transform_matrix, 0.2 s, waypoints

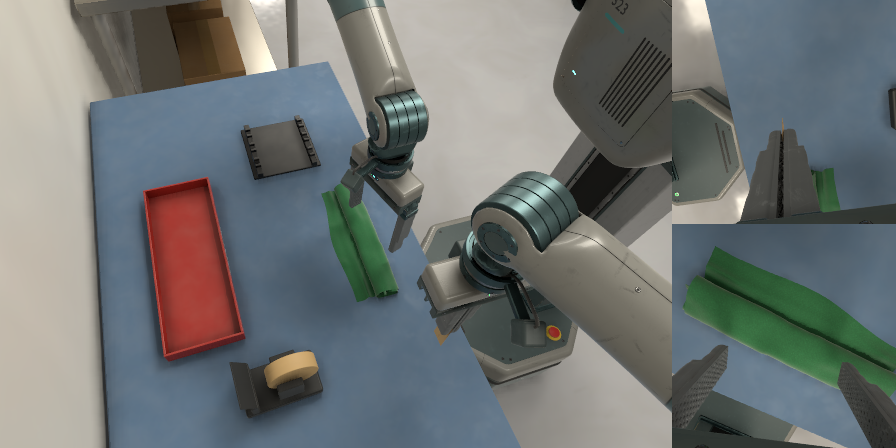R 516 21 63, 0 0 -100, 32 -95 0, 110. L 513 271 173, 0 0 -100, 100 0 0, 2. Base. Camera 755 428 756, -20 -51 -84, -95 30 5
right matrix: 0.946 0.323 0.000 0.516 0.323 -0.946 0.000 0.021 0.000 0.000 -1.000 0.063; gripper: 0.110
left matrix: 0.001 1.000 0.001 0.513 1.000 -0.001 -0.002 0.271 -0.002 0.001 -1.000 0.173; gripper: 0.002
base: 0.000 0.000 0.000

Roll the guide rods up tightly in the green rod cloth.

right matrix: 0.999 0.046 -0.001 0.514 0.046 -0.999 -0.001 0.021 -0.001 0.001 -1.000 0.064
left matrix: 0.002 1.000 0.001 0.513 1.000 -0.002 -0.002 0.271 -0.002 0.001 -1.000 0.173; gripper: 0.000
